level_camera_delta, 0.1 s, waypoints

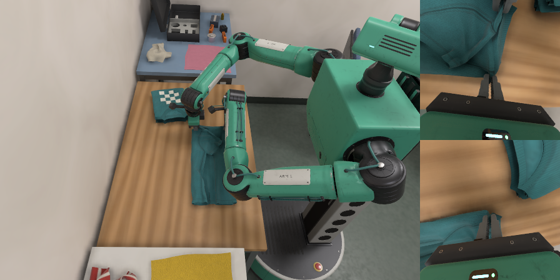R -17 957 892, 8 98 17, -2 -17 99, 7. L 125 955 898, -9 98 16, 0 -16 99, 6. Base. Camera 999, 4 76 65, 100 -5 0

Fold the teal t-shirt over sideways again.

R500500502500500500501 L499501501501500500501 B500500500
